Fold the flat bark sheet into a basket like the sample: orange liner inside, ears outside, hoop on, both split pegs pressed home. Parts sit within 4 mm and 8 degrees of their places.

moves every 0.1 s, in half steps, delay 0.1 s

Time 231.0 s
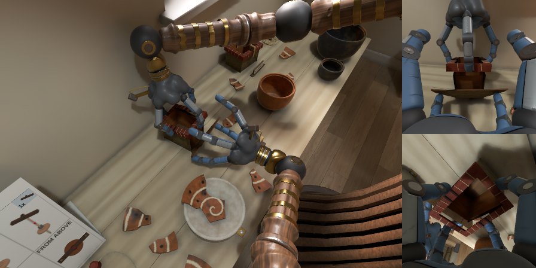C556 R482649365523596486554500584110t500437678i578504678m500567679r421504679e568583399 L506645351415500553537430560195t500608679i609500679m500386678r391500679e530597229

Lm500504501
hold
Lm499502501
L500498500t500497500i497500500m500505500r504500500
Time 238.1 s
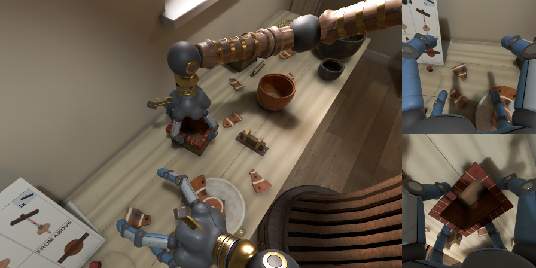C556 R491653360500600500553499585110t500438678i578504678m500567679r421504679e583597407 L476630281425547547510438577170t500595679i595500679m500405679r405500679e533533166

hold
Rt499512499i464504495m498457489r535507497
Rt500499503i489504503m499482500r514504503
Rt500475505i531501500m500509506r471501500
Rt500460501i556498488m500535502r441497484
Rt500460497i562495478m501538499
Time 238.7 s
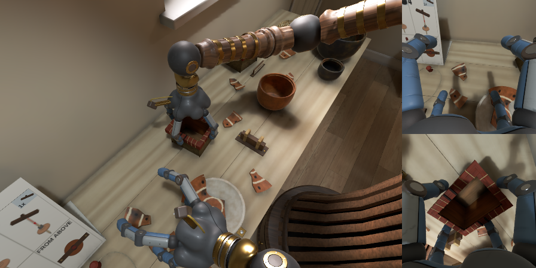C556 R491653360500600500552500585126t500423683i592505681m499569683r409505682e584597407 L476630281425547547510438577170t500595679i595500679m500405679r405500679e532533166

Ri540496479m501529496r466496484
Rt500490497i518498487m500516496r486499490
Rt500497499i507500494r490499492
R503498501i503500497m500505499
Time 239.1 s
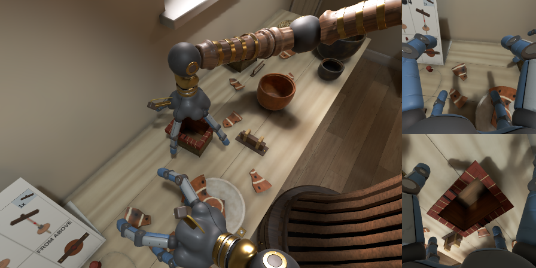C556 R491654360500600500552500585195t500391679i644500659m500607680r361500663e584597407 L476630281425547547510438577170t500595679i595500679m500405679r405500679e533533166

Rt500499500
Rt500504500m500499500
R503486501500492500500t500512500m500492500r499500499e491484504
R503468501500480500500t500513500m500488500e487474511
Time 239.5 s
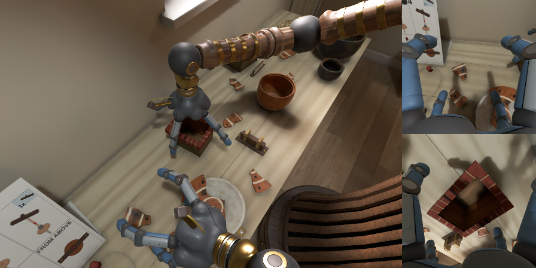C556 R491653360500600500552500586195t500393679i646500657m500609679r355500658e584597407 L476630281425547547510438577170t500595679i595500679m500405679r405500679e533533166

R503460501500474500500t500510500m500489500e486474512
R503462501500474500500t500506500m500490500e485476510
R503468501500480500500t500505500m500489500
R503474501500484500500t500505500m500490500
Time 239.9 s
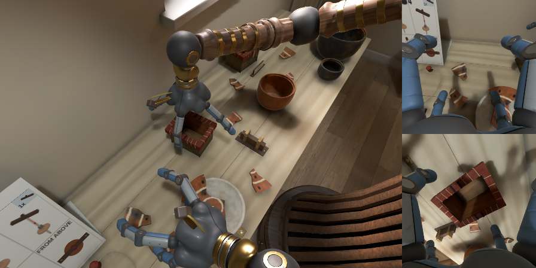C556 R491645360500600500535500594169t500406679i646500657m500594679r354500657e582592410 L476630281425547547510438577170t500595679i595500679m500405679r405500679e533533166

R503484501500472500500t500506500m500490500
R503494501500456500500t500507500m500489500
R501498502500434500500t500507500m500489500e491472513
R502498504500412500500t500507500m500489500
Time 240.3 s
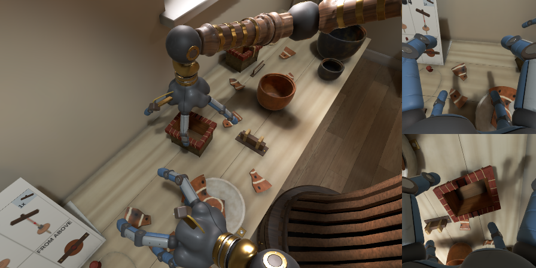C556 R491643360500600501508500600148t500414679i646500657m500581679r354500657e581589411 L476630281425547547510438577170t500595679i595500679m500405679r405500679e533533166

R504498503499404498500t500507500m500489500e489464519
R503500501499402498500t500508500m500489500
R501498502500402500500t500508500m500488500e489466514
R503498501498404501500t500508500m500488500
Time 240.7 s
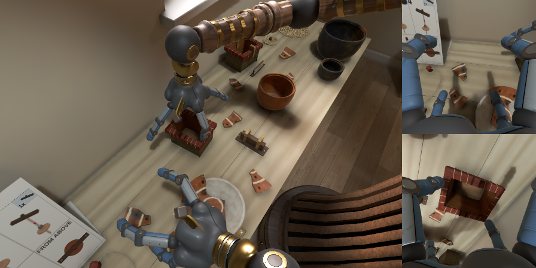C556 R491643360500600501438499579126t500423679i646500657m500568679r354500657e579582416 L476630281425547547510438577170t500595679i595500679m500405679r405500679e533533166

R503498501497418499500t500508500m500488500
R505498502499436498500t500511500m500487500e492478506
R521498501500452500500t500512500m500487500
R542498499500462500500t500512500m500487500
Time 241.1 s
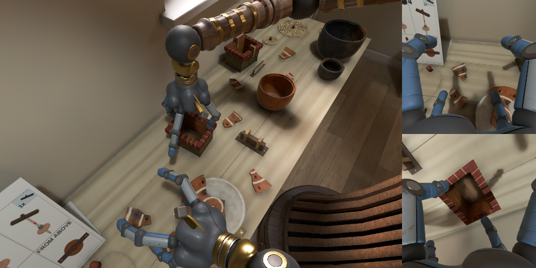C556 R492643360500600500405500531099t500435679i646500657m500554679r354500657e578576419 L476630281425547547510438577170t500595679i595500679m500405679r405500679e533533166

R555498502500466500500t500512500m500487500
R556498501500466500500t500513500m500487500
R555498500500466500500t500513500m500487500e524496526
R554500500499466498500t500513500m500493499e523494524
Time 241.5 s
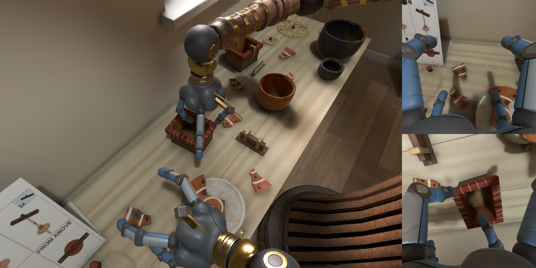C556 R503643360499600500400499504068t500451679i646500657m500538680r354500657e584577425 L476630281425547547510438577170t500595679i595500679m500405679r405500679e533533166

R555500502499466498500t500513500m500495499e524498522
R555500500499466498500e524498522
R555500500499466498500t500505497i498500502m500489496r502500502
R554500500499466498500t500502500i500500501m500499500r500501500
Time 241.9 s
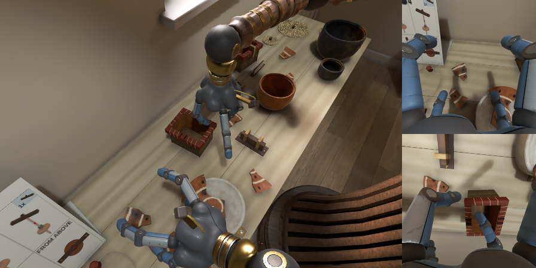C556 R515643360499600500403499477047t500465679i646500657m500532679r354500657e590576431 L476630281425547547510438577170t500595679i595500679m500405679r405500679e533533166

R554506500500466500500t500504499m500497499r500500501
R555512500500466500500t500511497i495500504m500489495r505500504
R555514500501466497500t500500501i500500499m500503501r499500500
R554514500501466497500t500499501i501500499e520492517
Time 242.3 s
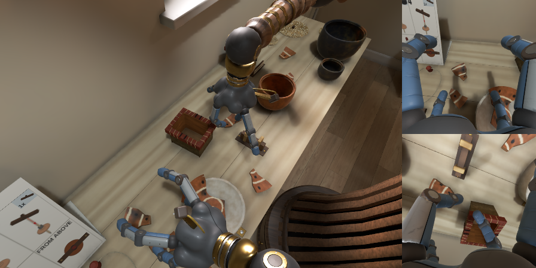C556 R526645360499600500412499452031t500472676i643500660m500523675r357500660e597576436 L476630281425547547510438577170t500595679i595500679m500405679r405500679e533533166

R554514500499466498500e522492518
R554516500499466498500e524496517
R549518500500468500500e523498515
R545522500500474500500e519498511
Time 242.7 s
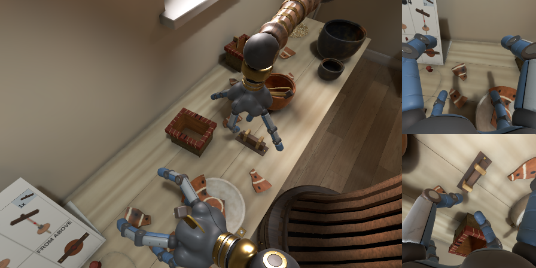C556 R538649359500600500428500431042t500469678i646500657m500531678r354500658e603575440 L476630281425547547510438577170t500595679i595500679m500405679r405500679e533533166

R531530500499482498500
R518536500499490498500
R506540499500496500500
R503542501
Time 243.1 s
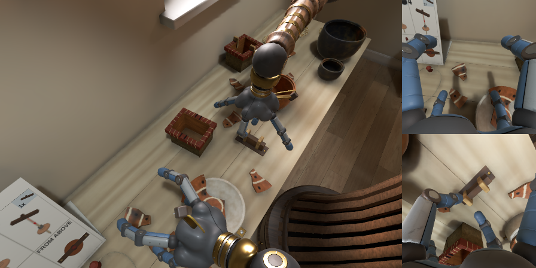C556 R543656359500600500437500422042t500469678i646500657m500531679r354500658e607576442 L476630281425547547510438577170t500595679i595500679m500405679r405500679e533533166

R503532501
R503520501
R502510499
hold
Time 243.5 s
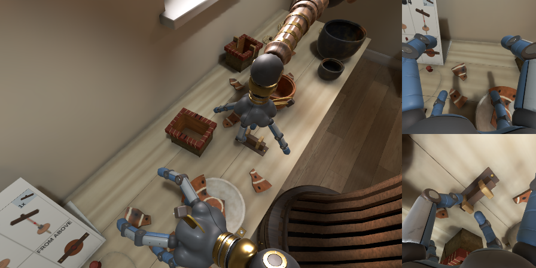C556 R543663360500600500437500422042t500469678i646500657m500531679r354500658e608579441 L476630281425547547510438577170t500595679i595500679m500405679r405500679e532533166

hold
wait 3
R502498504
hold
hold
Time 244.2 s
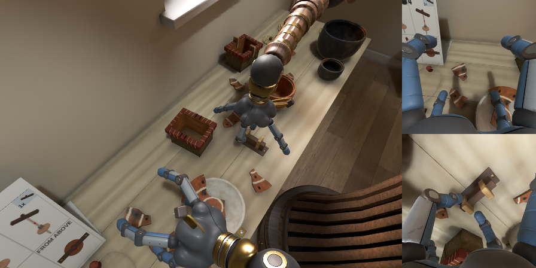C556 R543663360500600500437500422042t500469678i646500657m500531679r354500658e608580441 L476630281425547547510438577170t500595679i595500679m500405679r405500679e532533166

hold
R501500502t500503500m500496500
R499500503t500509500m500491500
Rt500511500m500488500
Rt500506500m500495500
R503498501t500507496i497500502m500488494r503500502
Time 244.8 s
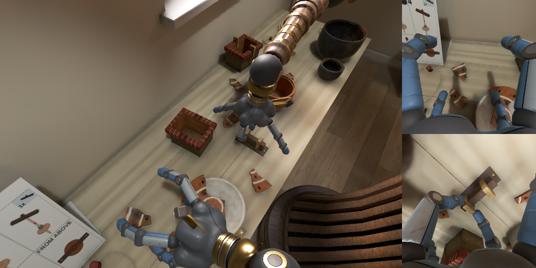C556 R543663360500600500437500422028t500477679i646500657m500524679r354500658e608579441 L476630281425547547510438577170t500595679i595500679m500405679r405500679e532533166

R503494501t500517489i493500506m500473483r507500506
R503480501t500527482i492500506m500461471r508500506
R502460499t500527481i492500506m500460470r508500506
R502444499t500527482i492500506r508500506
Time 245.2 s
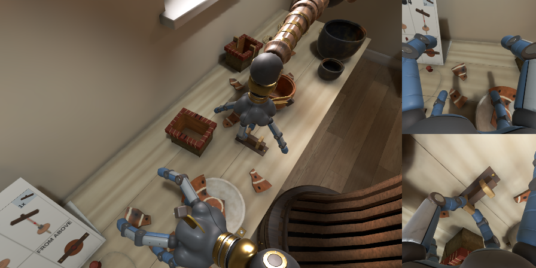C556 R543661360500600500437500422022t500479677i640500662m500521678r360500662e608579441 L476630281425547547510438577170t500595679i595500679m500405679r405500679e533533166

R496438500i492500505r508500505
R465438493500498500500i492500505r508500505e459466493
R434442483500496500500i492500505r508500505e433464477
R422450469499494498500i492500505r508500505e422468464
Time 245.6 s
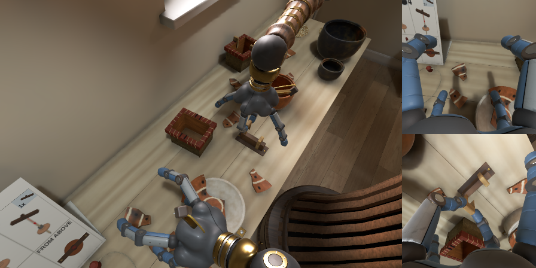C556 R540648359499600500437500422021t500480677i631500669m500521677r370500669e604573442 L476630281425547547510438577170t500595679i595500679m500405679r405500679e532533166

R427456456500492500500i492500504r508500505
R436460442501490502500i492500504r509500504
R442464437501488502500i493500504r508500504
R438472450500490500500
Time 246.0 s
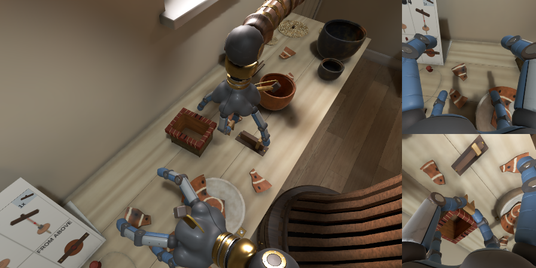C556 R523638350500600500442500418021t500480677i621500674m500521677r379500675e587567433 L476631281425547547510438577170t500595679i595500679m500405679r405500679e532533166

R427482473498494501500e447480455
R416490501e458480465
R408496521e464484467
R408500530e469486468
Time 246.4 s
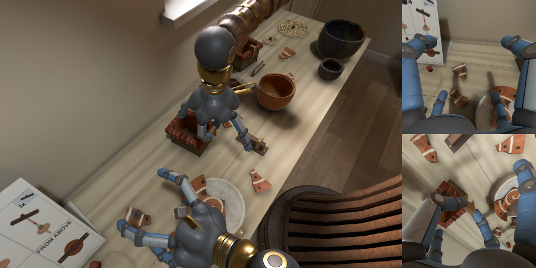C556 R506634343501600500447501415021t500480677i617500677m500521677r384500677e574562422 L476630281425547547510438577170t500595679i595500679m500405679r405500679e532533166

R414502529
R434506524
R457514517502500504500
R479514512
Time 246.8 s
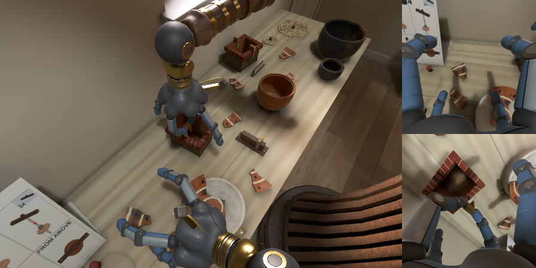C556 R488635348501600499447500415021t500480677i617500677m500521677r384500677e568560415 L476630281425547547510438577170t500595679i595500679m500405679r405500679e533533166

R496510506
R504506503
hold
hold
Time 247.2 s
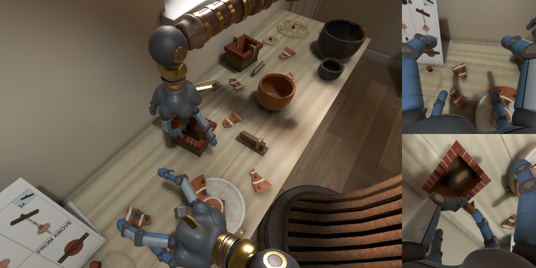C556 R485637350500600500447500415021t500480677i617500677m500521677r384500677e567561414 L476630281425547547510438577170t500595679i595500679m500405679r405500679e533533166

hold
R503502501
R503506501500498500500
R503514501
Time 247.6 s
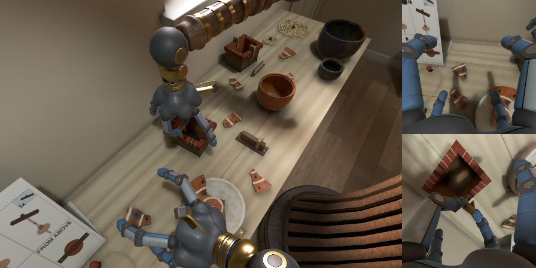C556 R485638350500600500447500415021t500480677i617500677m500521677r384500677e567561414 L476630281425547547510438577170t500595679i595500679m500405679r405500679e533533166

R503522501
R503526501
R504528503e499510494
R504528503e499510494
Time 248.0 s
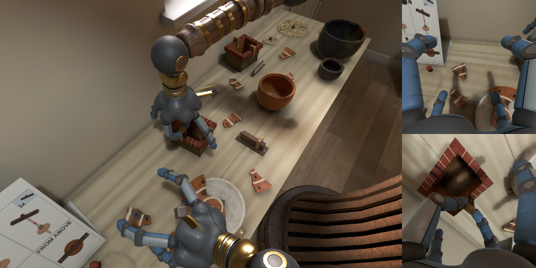C556 R485643350500600500447500415021t500480677i617500677m500521677r384500677e567563413 L476630281425547547510438577170t500595679i595500679m500405679r405500679e533533166

R503528501e500514491
R503526501e500514491
R503522501
R503518501
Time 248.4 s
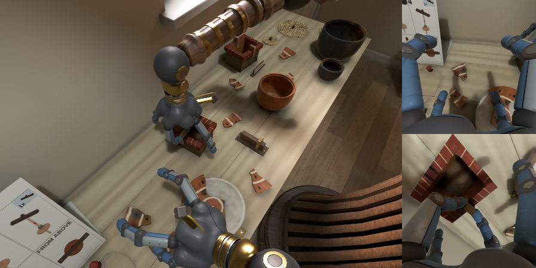C556 R485649350500600500447500415021t500480677i617500677m500521677r384500677e568566412 L476630281425547547510438577170t500595679i595500679m500405679r405500679e533533166

R503520501
hold
hold
R505512502
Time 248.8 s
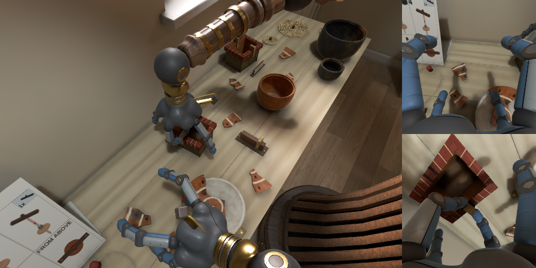C556 R484649349500600500447500415021t500480676i617500677m500521677r384500677e567566412 L476630281425547547510438577170t500595679i595500679m500405679r405500679e532533166

R505504502
R504496503
R505488502
R505488502
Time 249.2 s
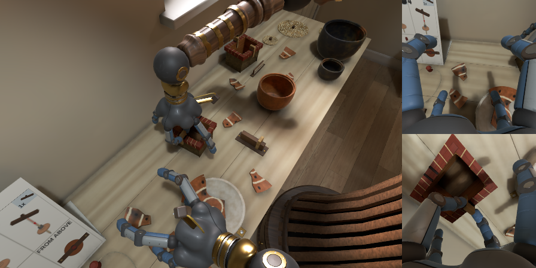C556 R484649350500600500447500415021t500480677i617500677m500520677r384500677e568566412 L476631281425547547510438577170t500595679i595500679m500405679r405500679e532533166

hold
hold
hold
hold
Rt500526483i499500500m500463473
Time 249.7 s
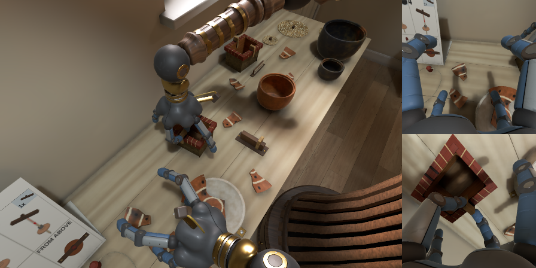C556 R485648350500600500447500415021t500480677i617500677m500520677r384500677e568566413 L476630281425547547510438577170t500595679i595500679m500405679r405500679e533533166

R503506501t500513493m500480489
R503514501t500499500i501500500m500499500
R503512501i501500500m500501500
R503506501t500499500m500501500
Rt500499499m500502499
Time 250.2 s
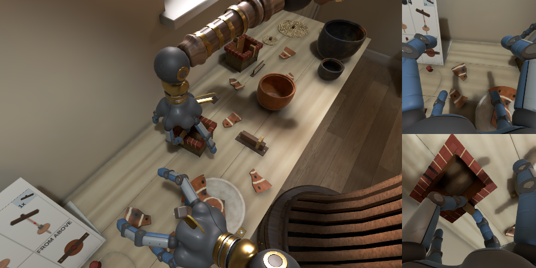C556 R485649350500600500447500415025t500478677i617500677m500522678r384500677e568567412 L476630281425547547510438577170t500595679i595500679m500405679r405500679e533533166

Rt500497499m500503499
Rt500493500i513500493m500508500r486500493
Rt500492501i517500490m500507501r483500491
Rt500495502i522500486r483500490
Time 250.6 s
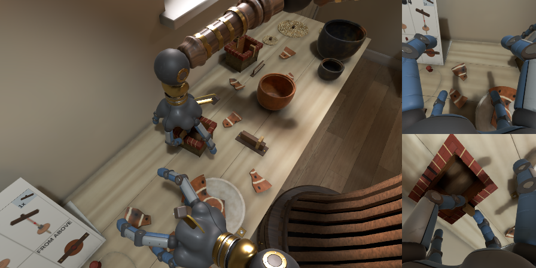C556 R485650350500600500447500415032t500474677i619500676m500525677r382500676e568567412 L476630281425547547510438577170t500595679i595500679m500405679r405500679e533533166

Ri516500489r485500489
R503496501i512500491m500501501r486500490
R503482501i507500494r489500491
R503464501e495480503
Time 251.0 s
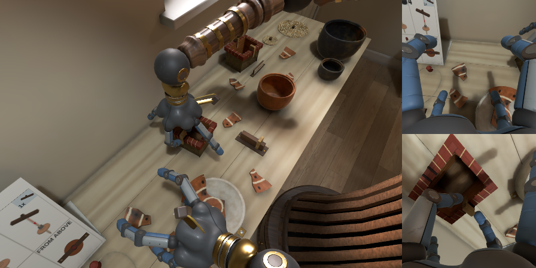C556 R485650350500600500447500415042t500469679i642500661m500530678r361500663e568567412 L476630281425547547510438577170t500595679i595500679m500405679r405500679e533533166

R503450501e493472504
R509444500i503500497e497474508
R537458502500502500500e514488524
R569478504500504500500e530502539
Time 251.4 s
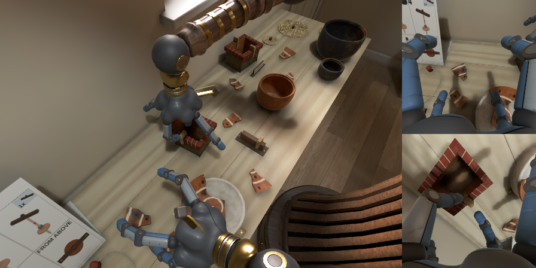C556 R485640350500600500447500415042t500469679i644500660m500531679r355500658e567562414 L476630281425547547510438577170t500595679i595500679m500405679r405500679e533533166

R589492505500504500500e540512545
R597498503499504498500e544516545
R600500504499506498500e548518543
R600502504499506498500e549518541
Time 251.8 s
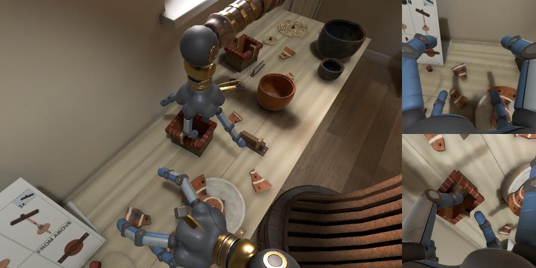C556 R502637350499600501445500417042t500469679i644500660m500531679r355500658e576563424 L476630281425547548510438577170t500595679i595500679m500405679r405500679e533533166

R600508504499504498500e549522536
R599514503499504498500e549524532
R597524503498506496500e549526527
R596532504
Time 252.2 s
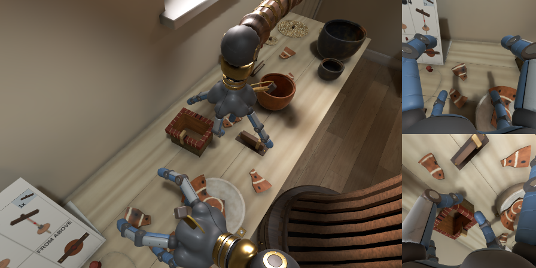C556 R524639351498600500441499419042t500469679i644500660m500531679r355500658e588567434 L476630281425547547510438577170t500595679i595500679m500405679r405500679e533533166

R596536504501504497500
R590536503501504497500
R577538502499504498500
R563540502499504498500
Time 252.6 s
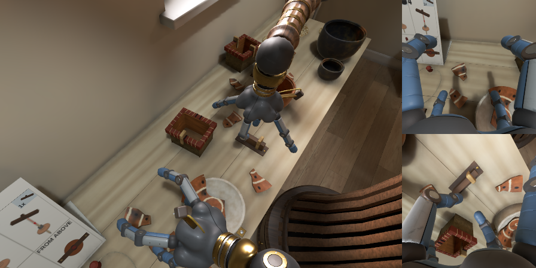C556 R544646352499600500439500421042t500469679i644500660m500531679r355500658e600574439 L476630281425547547510438577170t500595679i595500679m500405679r405500679e533533166

R541540502
R520542499e510514497
R507542501e502512495
R503538501e502512495
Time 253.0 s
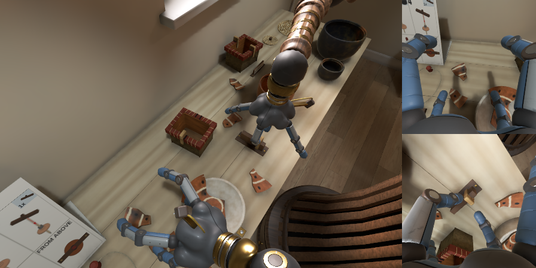C556 R553656352500600500437500422042t500469679i644500660m500531679r355500658e607579440 L476630281425547547510438577170t500595679i595500679m500405679r405500679e532533166

R501528502
R503516501
R503508501
hold
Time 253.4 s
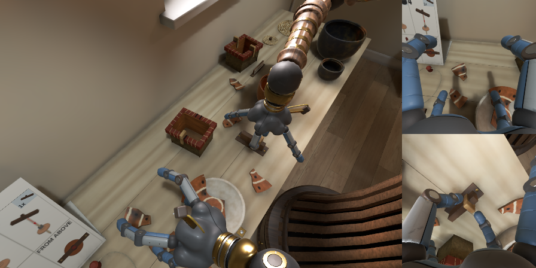C556 R553662352500600500437500422042t500469679i644500660m500531679r355500658e608581440 L476630281425547547510438577170t500595679i595500679m500405679r405500679e532533166

hold
R502498499
Rt500502500i502500498m500497500
R502498499t500508500m500492500
Rt500512500m500488500
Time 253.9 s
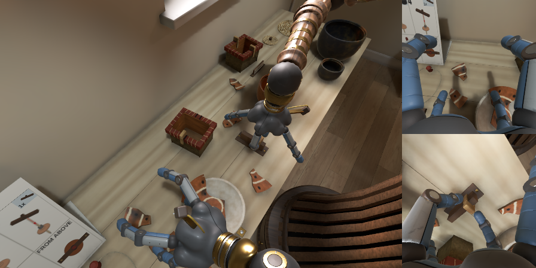C556 R553663352500600500437500422040t500470679i643500660m500530679r355500658e608582440 L476630281425547547510438577170t500595679i595500679m500405679r405500679e532533166

R502500499t500504500m500497499
Rt500508496i501500499m500487494r503500502
Rt500518489i498500501m500472483r506500505
R502496499t500528482i495500504m500460472r508500506
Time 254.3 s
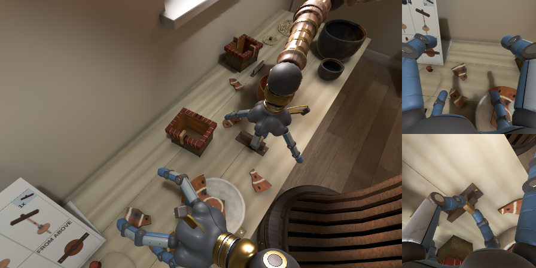C556 R553663352500600500437500422024t500478678i642500661m500522678r356500659e608582439 L476630281425547547510438577170t500595679i595500679m500405679r405500679e532533166

R503478501t500529481i493500505m500461471r508500506
R501460502i495500504r508500506
R501446502i496500502r508500505
R496436502t500528481i499500501r508500505
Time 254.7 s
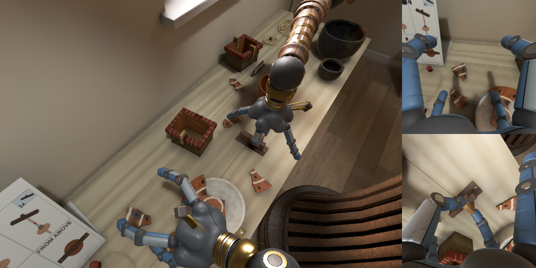C556 R553657352500600500437500422021t500479678i631500670m499520677r366500666e607580440 L476630281425547547510438577170t500595679i595500679m500405679r405500679e532533166

R466438512500498500500m501462472r508500505
R434444524500496500500i495500503r507500504
R417454530500494500500i497500502r507500504
R412462530500494500500r507500504e458460492
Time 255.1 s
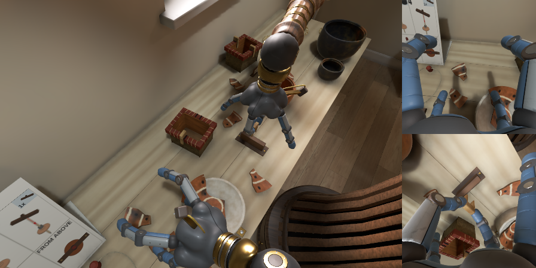C556 R543644355500600500439500421021t500479677i628500672m500520677r375500672e603573441 L476630281425547547510438577170t500595679i595500679m500405679r405500679e532533166

R409470531501494502500i498500501e457460490
R407476532501494502500i499500500r505500503e459470484
R406482535501494502500i499500500r505500503e460476482
R406484535501494502500i498500501e458476478
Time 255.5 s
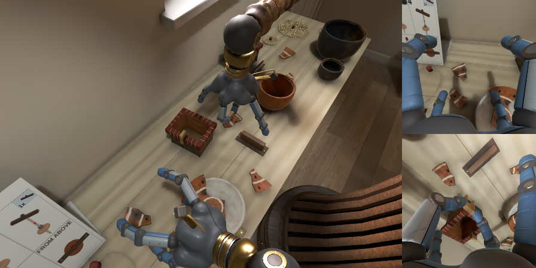C556 R522638362501600500443501418021t500479677i625500673m500520677r381500675e594565439 L476630281425547547510438577170t500595679i595500679m500405679r405500679e532533166

R408484534499496503500i495500502e459480476
R415486531499496503500e461482475
R435496523501496502500i496500502e466486476
R457504517i495500502
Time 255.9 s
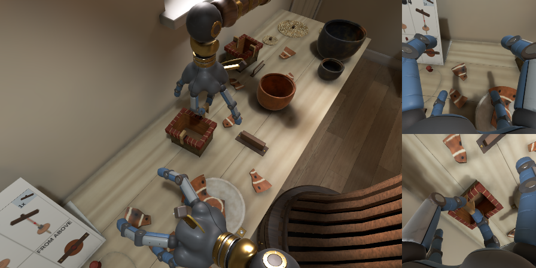C556 R502635369501600500446500416021t500479677i621500675m500520677r384500677e585560434 L476631281425547547510438577170t500595679i595500679m500405679r405500679e532533166

R480510510502498504500
R497510504
R503506501
hold
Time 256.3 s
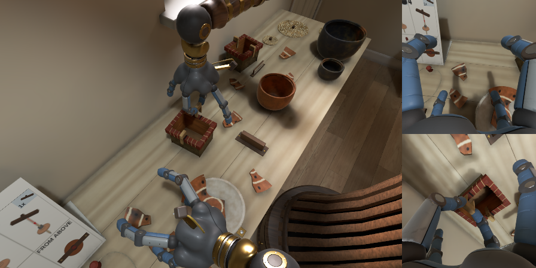C556 R498637370500600500447500415021t500479677i616500677m500520677r384500677e582560432 L476630281425547547510438577170t500595679i595500679m500405679r405500679e533533166

hold
R503502501
R501508502
R501514502
R503520501
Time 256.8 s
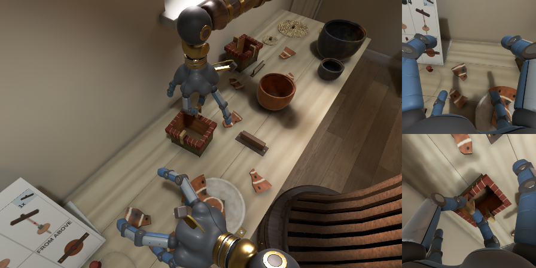C556 R497638371500600500447500415021t500479677i616500677m500520677r384500677e582561431 L476630281425547547510438577170t500595679i595500679m500405679r405500679e533533166

R503526501
R503530501
R503532501
R503532501
